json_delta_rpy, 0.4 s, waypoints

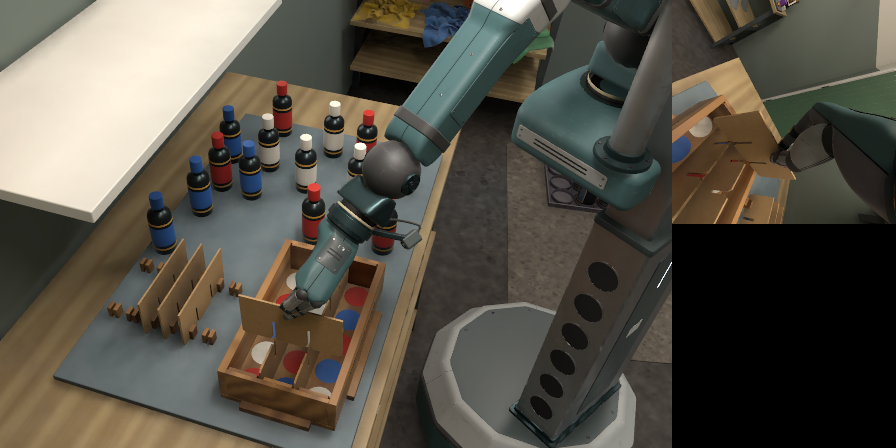R 61 728 982, 37 32 -87, -51 86 9, 0, tips 16 38 125, 17 51 125, 7 45 62. Base. Camera -409 1058 1690, 55 -47 -69, -62 -78 4

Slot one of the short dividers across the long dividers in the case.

{"arm": {"position": {"x": -0.8, "y": -0.6, "z": -33.1}, "rotation": {"roll": 1.9, "pitch": -0.6, "yaw": 0.5}, "thumb": {"thumb_x": 1.5, "thumb_y": 9.6, "thumb_z": -3.0}, "index": {"index_x": 0.1, "index_y": -2.5, "index_z": -1.2}, "middle": {"middle_x": 0.0, "middle_y": 0.0, "middle_z": -0.1}}}
